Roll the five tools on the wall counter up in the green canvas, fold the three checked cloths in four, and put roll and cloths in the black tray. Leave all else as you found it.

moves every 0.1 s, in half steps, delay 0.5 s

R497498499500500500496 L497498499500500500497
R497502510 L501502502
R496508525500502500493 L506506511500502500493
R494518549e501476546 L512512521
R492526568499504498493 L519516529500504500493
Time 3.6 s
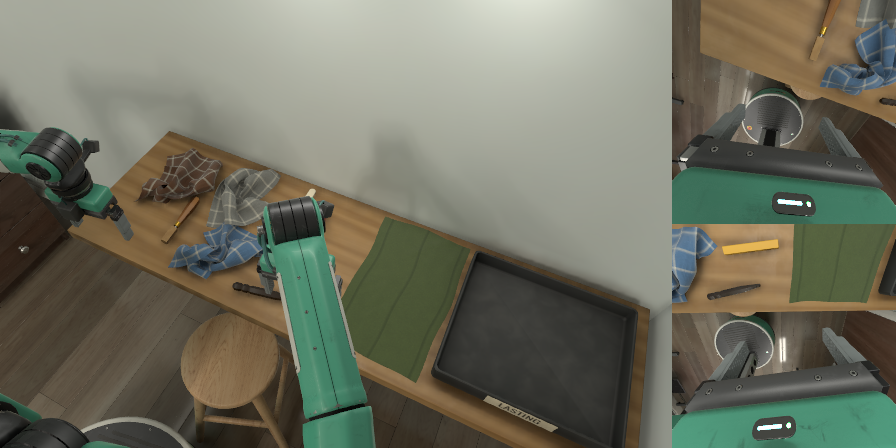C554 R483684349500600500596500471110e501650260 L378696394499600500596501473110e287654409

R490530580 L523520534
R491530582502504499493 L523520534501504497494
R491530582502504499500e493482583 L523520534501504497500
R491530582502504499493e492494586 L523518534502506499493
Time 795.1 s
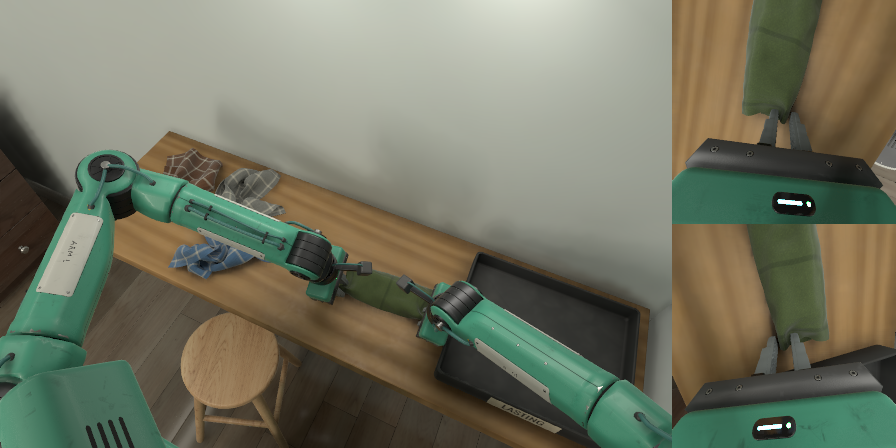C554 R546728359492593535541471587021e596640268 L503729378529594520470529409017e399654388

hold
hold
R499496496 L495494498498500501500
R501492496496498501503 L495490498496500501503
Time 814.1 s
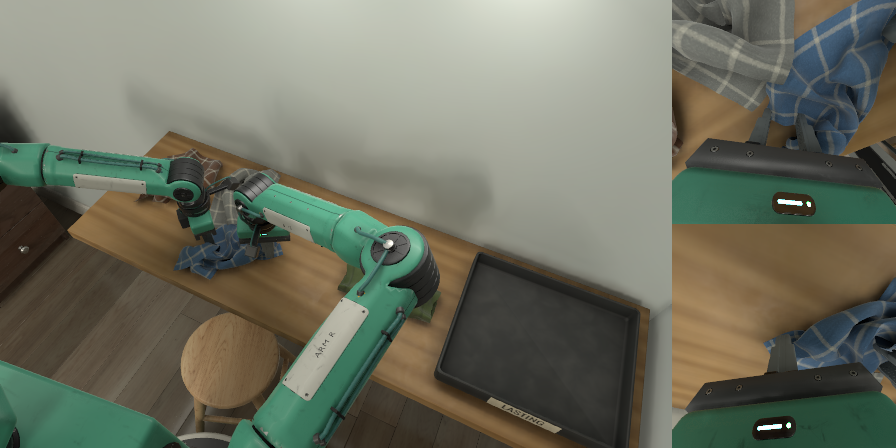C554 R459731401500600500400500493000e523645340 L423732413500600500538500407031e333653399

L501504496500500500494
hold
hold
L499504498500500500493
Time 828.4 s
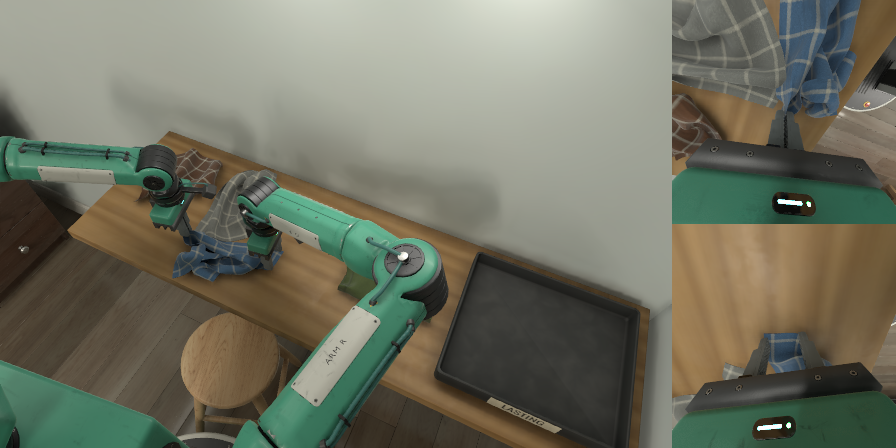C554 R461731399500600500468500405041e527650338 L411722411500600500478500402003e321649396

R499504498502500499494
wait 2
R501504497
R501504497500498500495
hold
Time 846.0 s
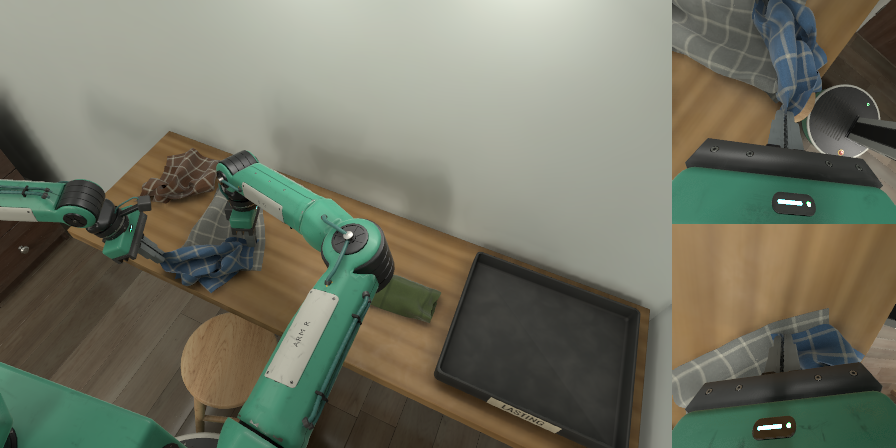C554 R448731409500599483493483402003e508654350 L401721392541591501504500400003e287658381

L499500496
L496500495
L496498495
L496498495
L497500497
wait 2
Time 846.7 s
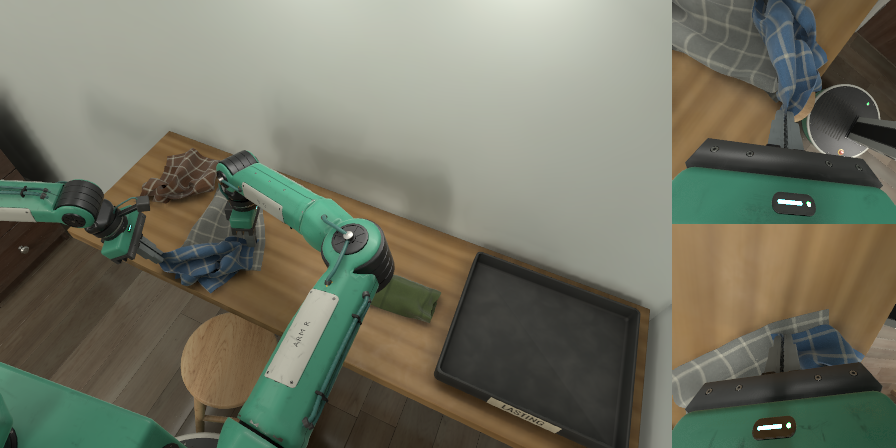C554 R448731409500599483493483402003e508654350 L401721392541591501504500400003e287658381

L501498497
hold
hold
hold
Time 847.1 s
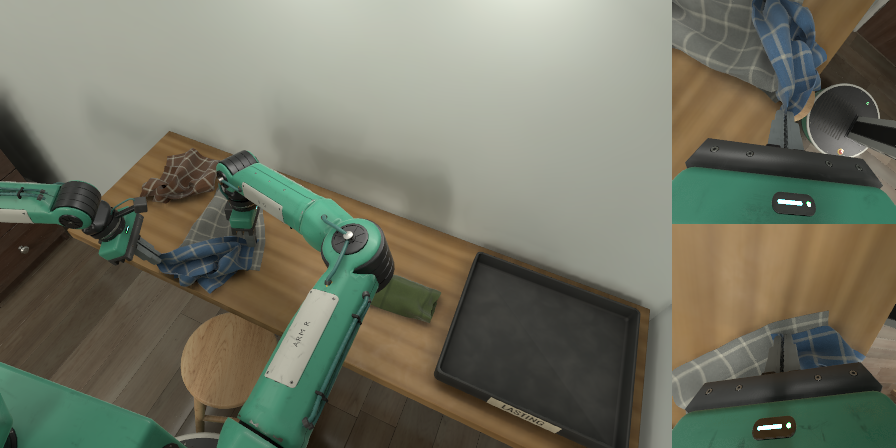C554 R448731409500599483493483402003e508654350 L400721391541591502504500400003e286658380

hold
R501506496499504503500
R499498496499508503500
R495486498499512503500
R492472496500516500500
R490470495500518500500
R486476496500520500500e491486503
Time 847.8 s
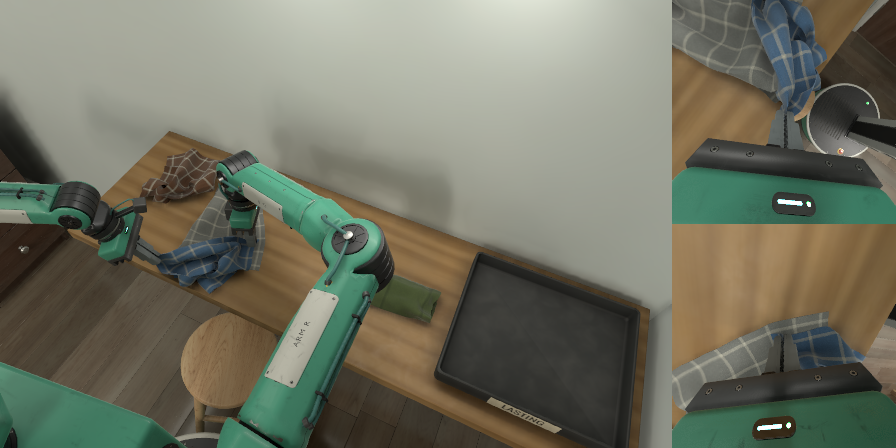C554 R448731409500599483493483402003e508654350 L399721391541591501504500400003e285658380

R482486498501526502500e491488503
R478490497501532502500e492494503
R473492497500534500500
R469492496500534500500
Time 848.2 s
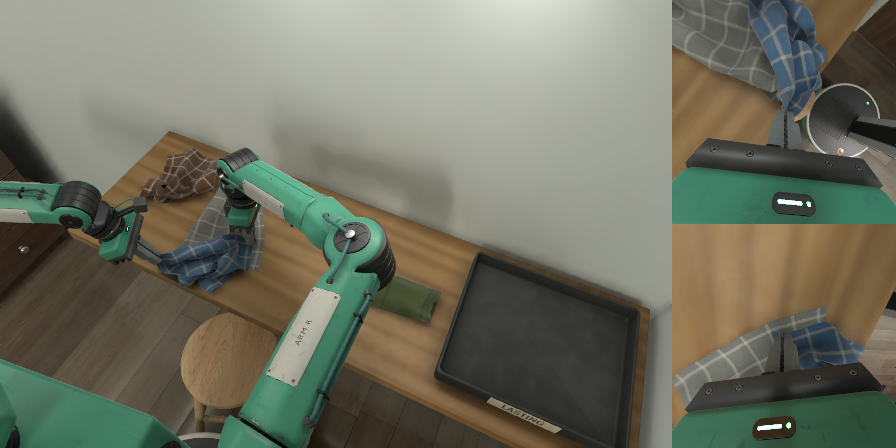C554 R447728409498598483485483403003e509653350 L399721392541591501504500400003e285658380

R465494495502534499500
R465494495503534501500
R465494495501536502500
R465496495501534502500
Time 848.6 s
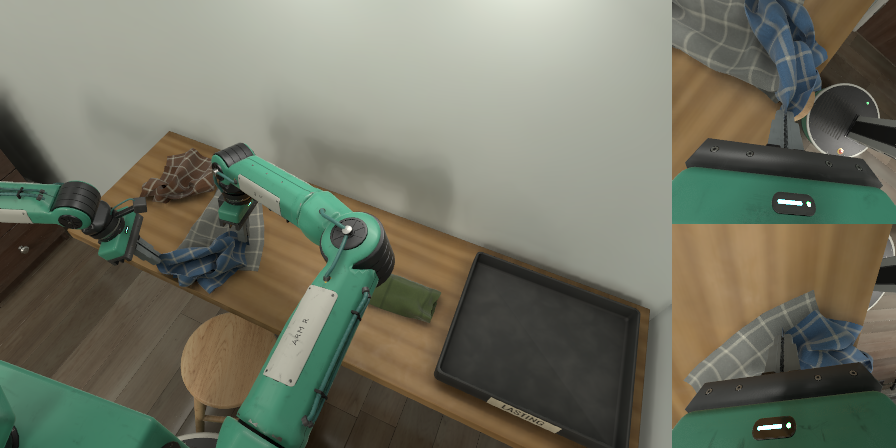C554 R443725409494598483468482407003e508650350 L399721391541591501504500400003e285658380

R467496497500534500500
R471498497500532500500
R478498497500528500500
R482502496500524500500
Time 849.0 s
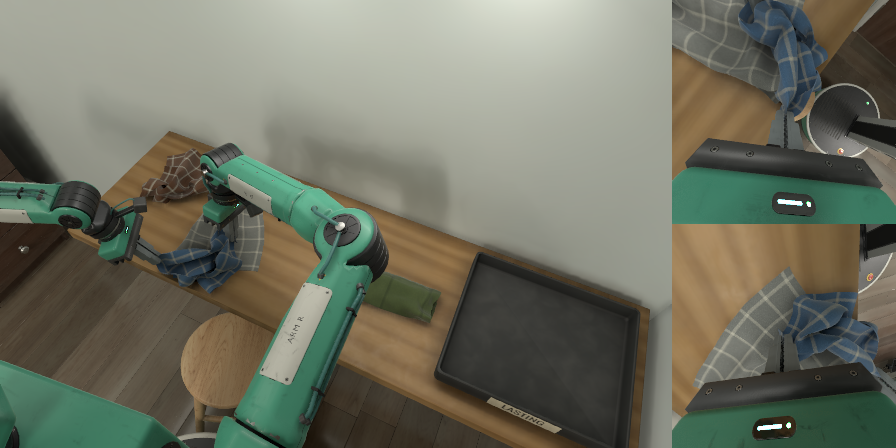C554 R436724408491599486446483418003e505648351 L399721391541591501504500400003e285658380

R486506496
R490512497
R495512498
R499510496
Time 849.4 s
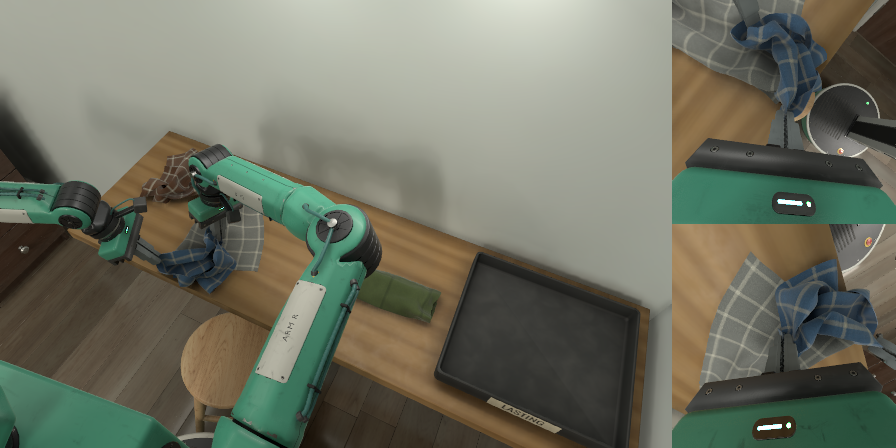C554 R429723408487598488427483434003e502647352 L399721391541591501504500400003e285658380

hold
hold
hold
hold
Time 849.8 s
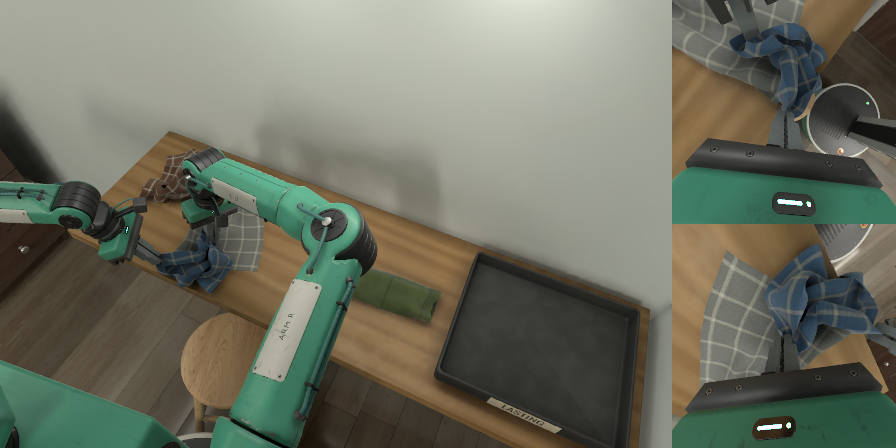C554 R425725408486598489421483442003e500648353 L399721391541591501504500400003e285658380

hold
R503498497
hold
hold
hold
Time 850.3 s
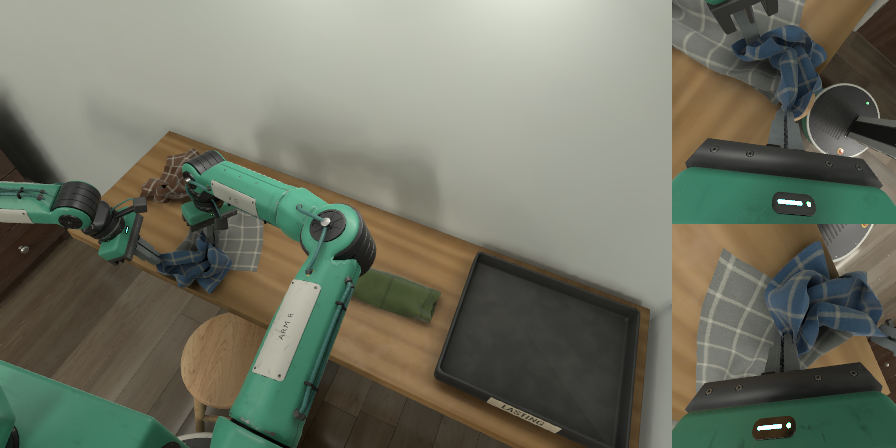C554 R425726407486598489421483442003e500648353 L399721391541591501504500400003e285658380

R501502497
R502506499
R502510499
R502512499
R503514501
R504514501
R502514499
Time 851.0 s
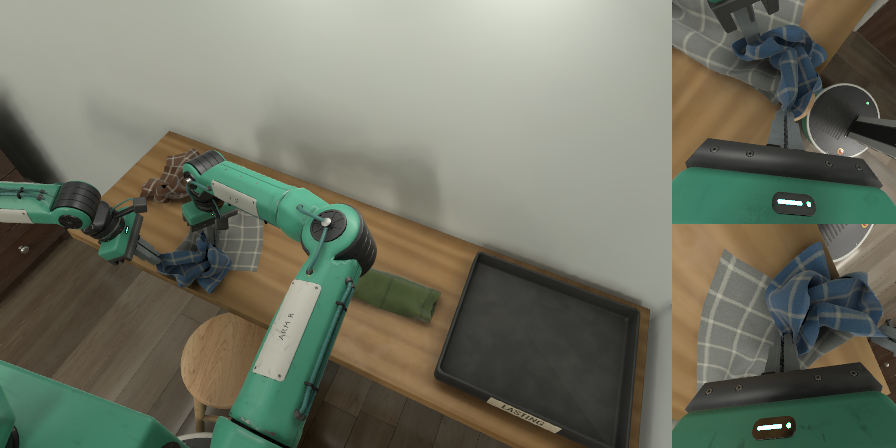C554 R425726407486598489421483442003e501648353 L399721391541591501504500400003e285658380

R502510499
R502508499
R502510499
R502512499
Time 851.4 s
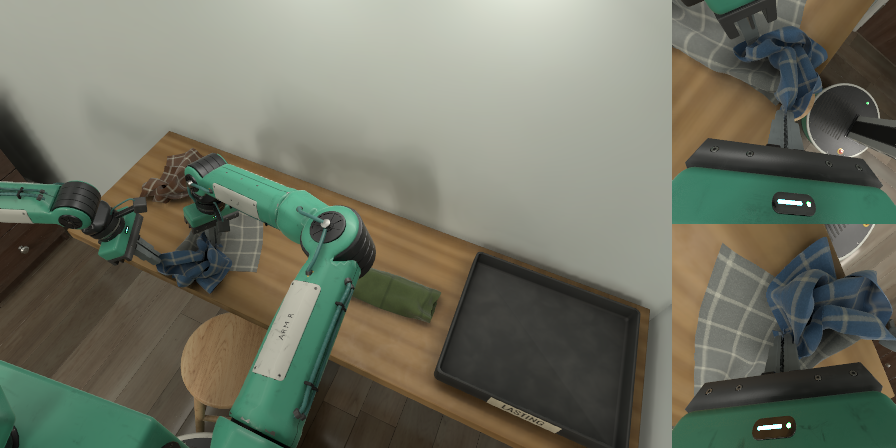C554 R425730408486598489421483442003e500651353 L399721391541591501504500400003e285658380

hold
hold
L499498498
L497498497
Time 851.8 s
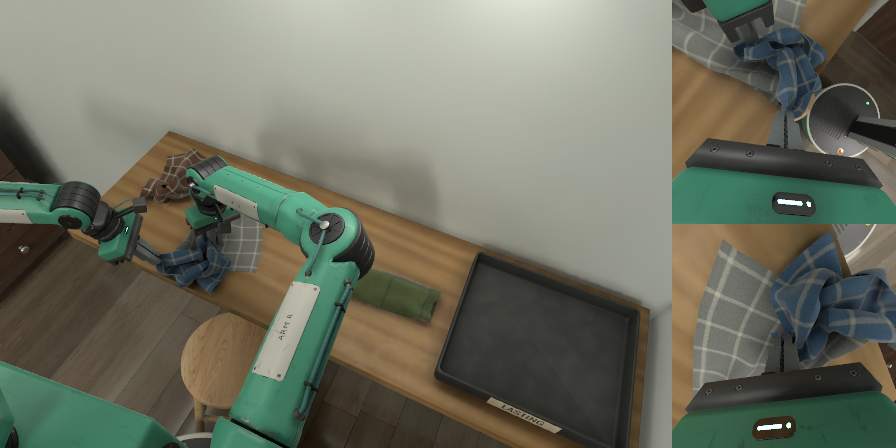C554 R426731408486599490421483442003e500651353 L399721391541591502504500400003e285658380

L496498495
L496498495
L497500497
L497500497
hold
L499498498
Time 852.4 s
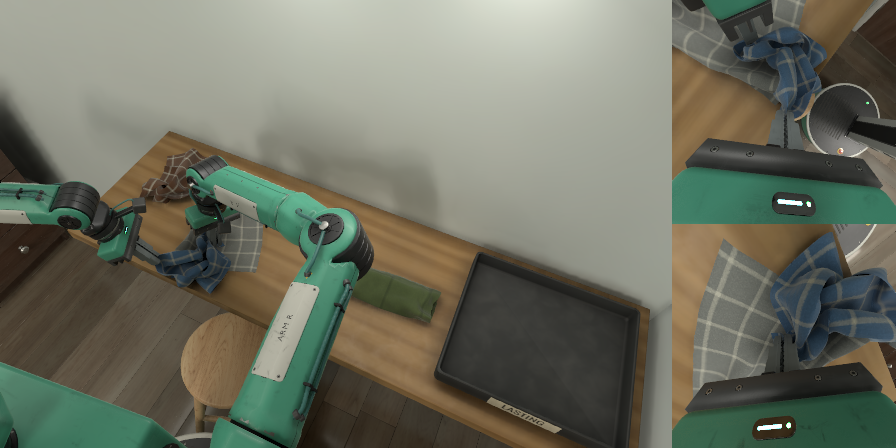C554 R426731408486599490421483442003e500652354 L399721391541591501504500400003e285658380

hold
hold
L499498496
L496498495
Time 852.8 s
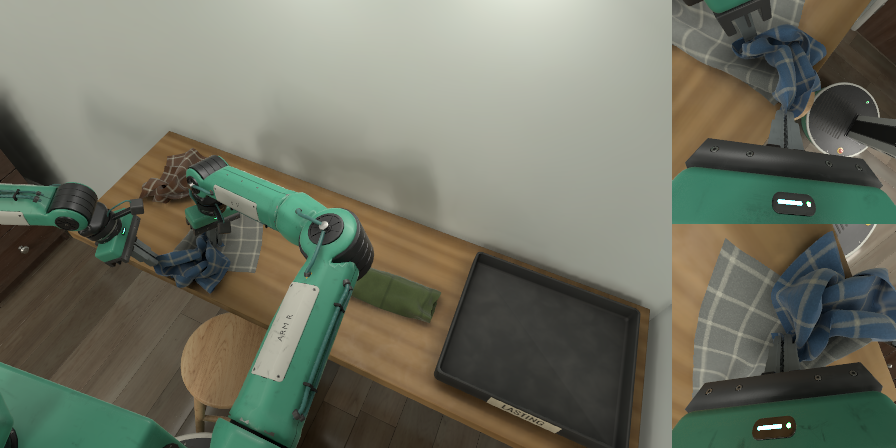C554 R426731408486599490421483442003e500652354 L398721390541591501504500400003e284658379

L496498495
L497498497
L496500495
L496500495
hold
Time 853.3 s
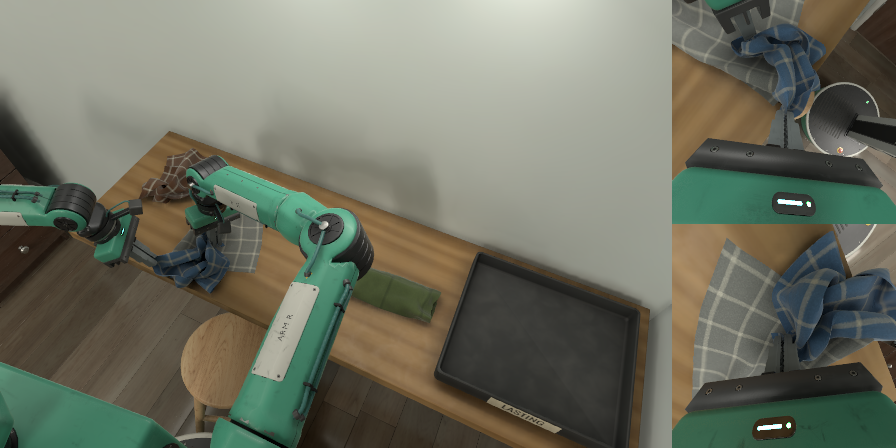C554 R426731408486599490421483442003e500652354 L397721390541591501504500400003e284658379

hold
hold
hold
L499498498
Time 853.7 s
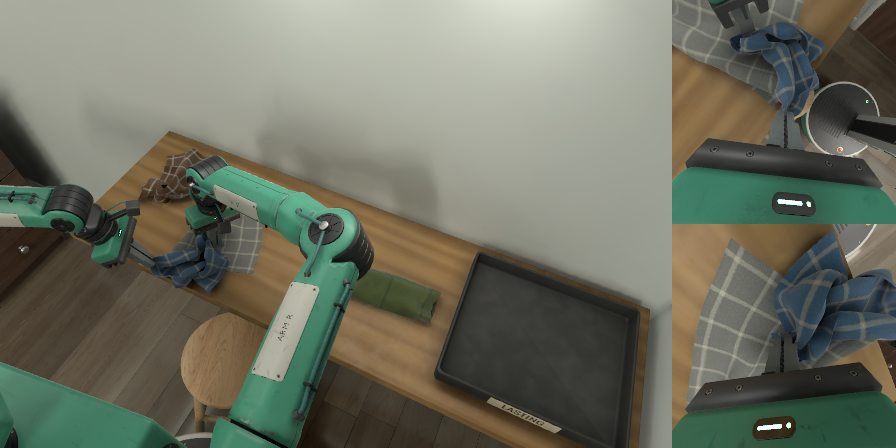C554 R426731408486599490421483442003e500652354 L396721389541591501504500400003e282658378

L496498495
L494498496
L494498496
L496498495
L496498495
hold
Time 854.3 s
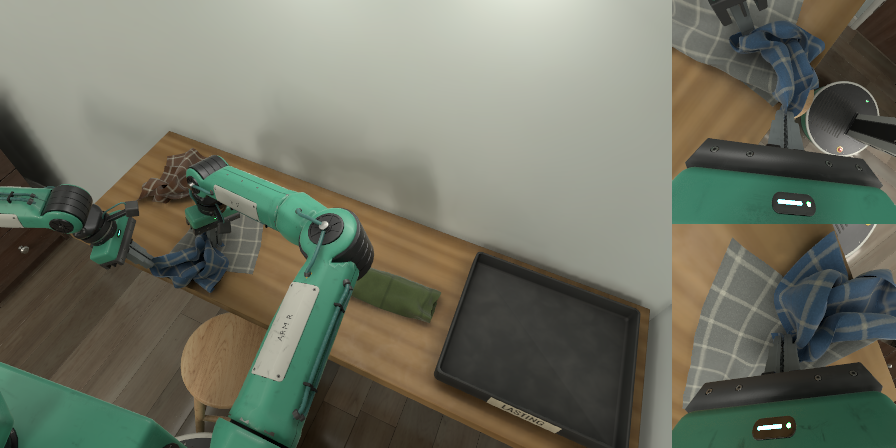C554 R426731408486599490421483442003e500652354 L396721389541591501504500400003e282658378

hold
L501500497
hold
hold
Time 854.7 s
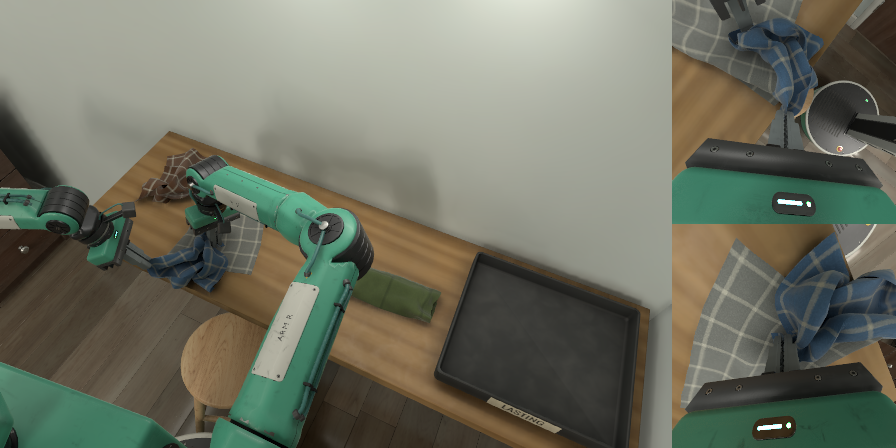C554 R426731408486599490421483442003e500652354 L395721388541591502504500400003e281659377

hold
L499498496
L496498495
L496498495
L496498495
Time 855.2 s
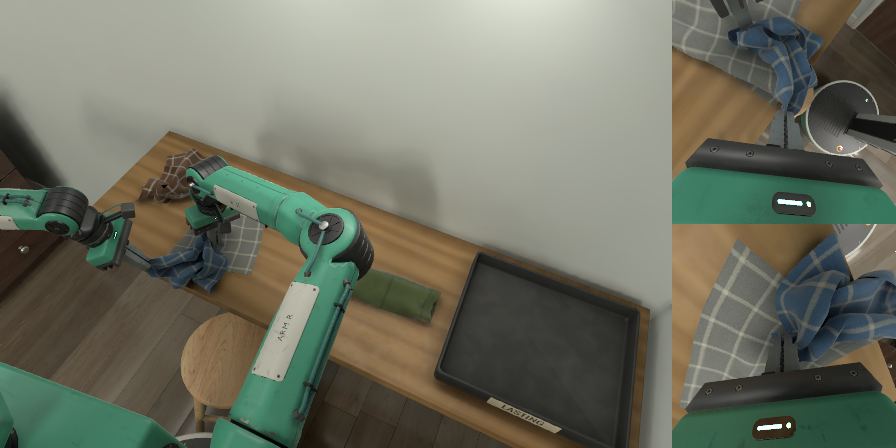C554 R426731408486599490421483442003e500652354 L394721388541591501504500400003e280659376

L494498496
L494498496
hold
hold
hold
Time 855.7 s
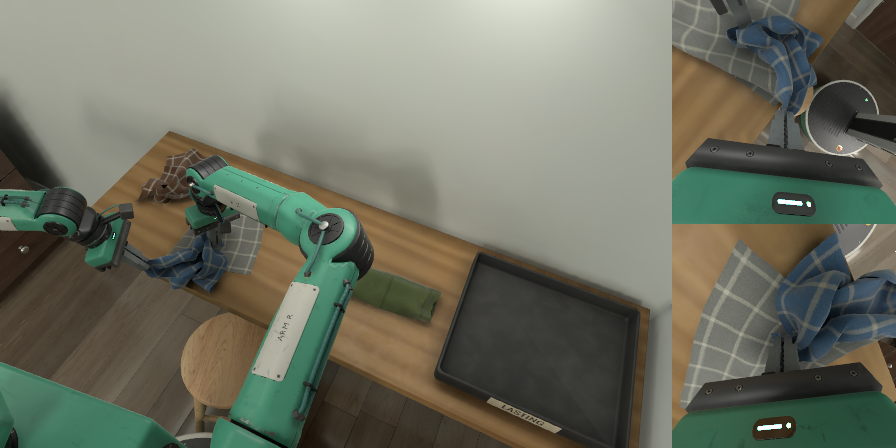C554 R426731408486599489421483442003e500652354 L394721387541591502504500400003e280659376

R503504497502500499500
R503496497504496499500 L499498498501500502500
R505484496503494497500 L501498497499502503500
R504472494504492494500e494478500 L501496497499504504500
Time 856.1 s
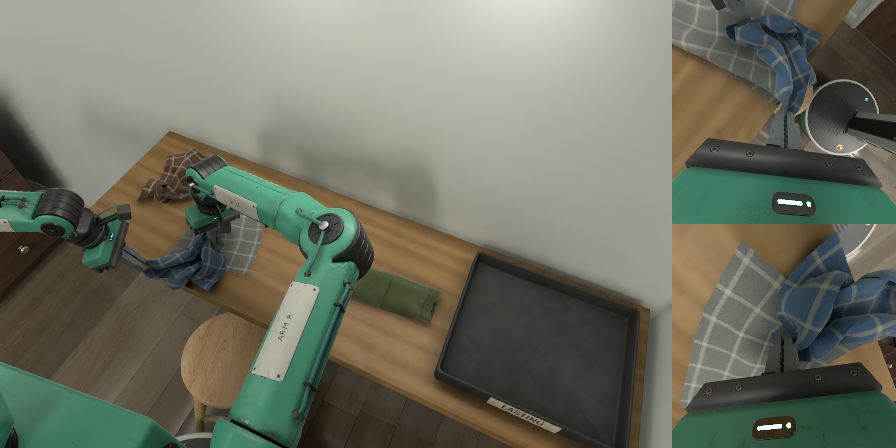C554 R426731408486598489421483442003e500652354 L393721387541591502504500400003e279659375

R506468492504490494500e495470498 L504496499
R507472489504488494500e499476496 L504498499501504504500
R509478488506486498500 L504500499501506504500
R511482488506484500500 L506500500500508506500
R515484482509480501500 L509500501501510508500
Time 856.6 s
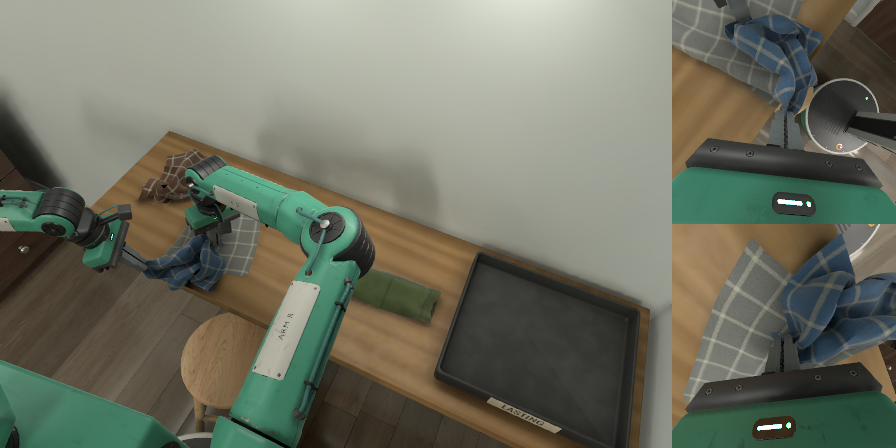C554 R426730408488599491422484440003e500650353 L393721387540592501503500400003e279659375

R517484477509478501500 L510500503503514508500e526488519
R524484471510476503500 L510500503503514508500
R528486465510476503500 L512500504501514508500
R535488460510476503500 L515504505501514508500
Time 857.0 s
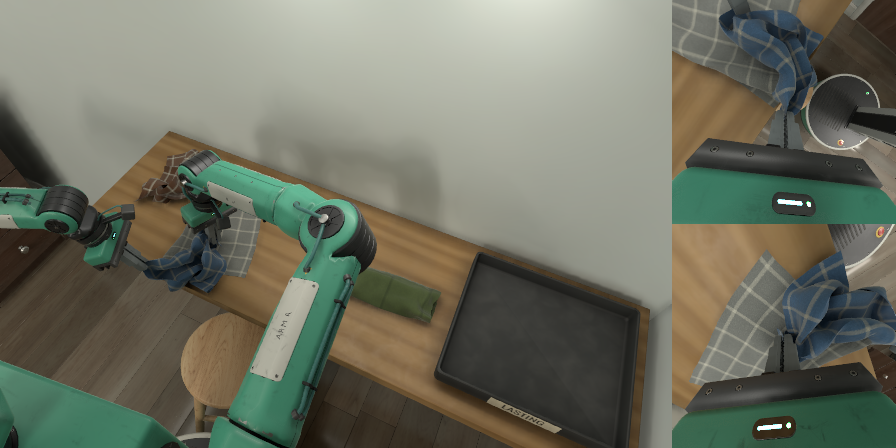C554 R427724407492599494428490432003e502644352 L393721387537593500499500400003e282658377

R538490457510476503500 L517502507501514508500
R536492458508478504500 L517502505503512508500
R532494459507482502500 L515502505502510506500
R525496468505486502500 L510502505501508504500
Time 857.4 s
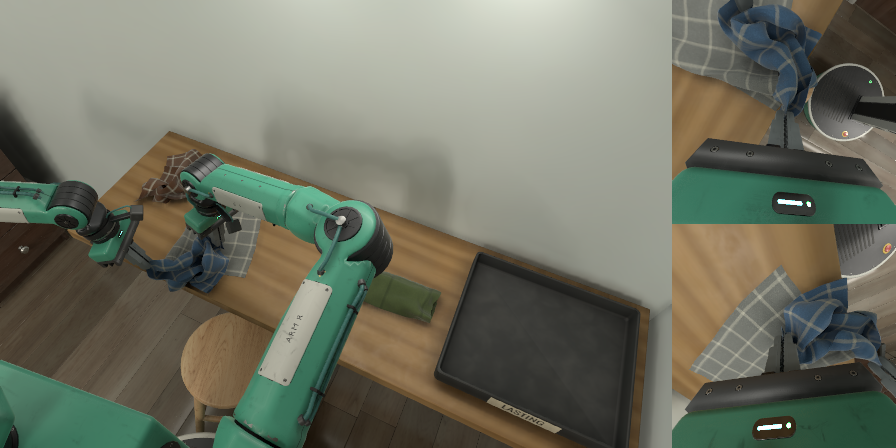C554 R432721402491600499440494420003e510641347 L395721388532595497489501401003e287656381

R517498477503490501500 L508500504501506504500
R510500486 L504500501501504502500
hold
hold
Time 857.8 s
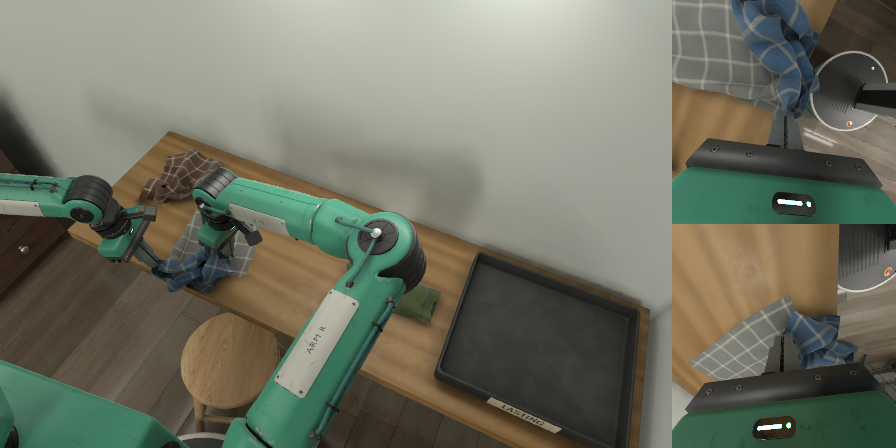C554 R438719394489599504453498412003e519640341 L398722390526596495481500402003e292655384

hold
hold
R501498497
L501498496
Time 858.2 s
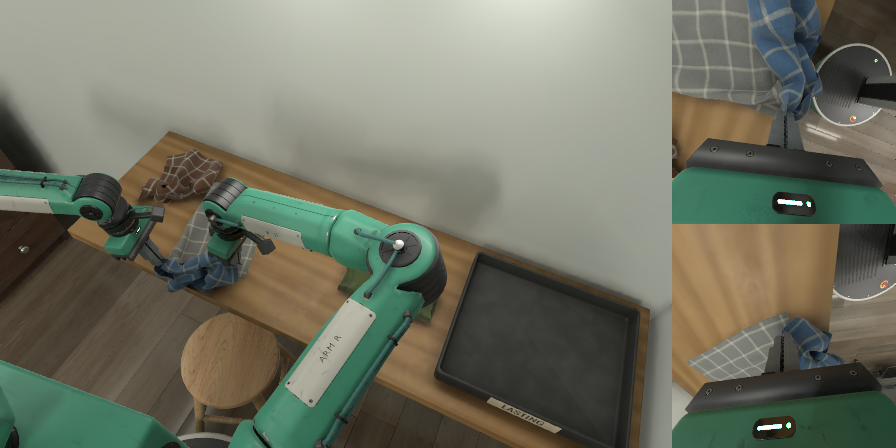C554 R442719390487599505459500409003e525640337 L400722391524597494476500403003e295655386

hold
hold
hold
L499498498500500500510
L499498498500500500509
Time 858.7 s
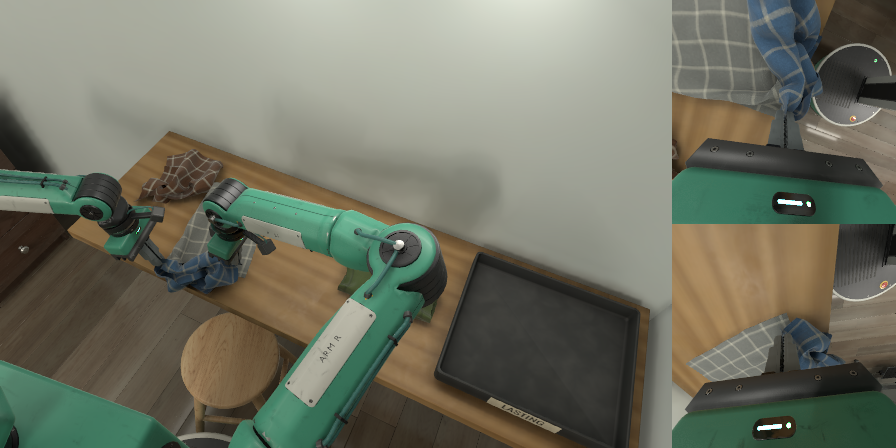C554 R442719390487599505459500409003e525640337 L400723391524597494476500403003e295655386

hold
hold
L501494497501502502508
L500486500501506502500
L499476504501508502500
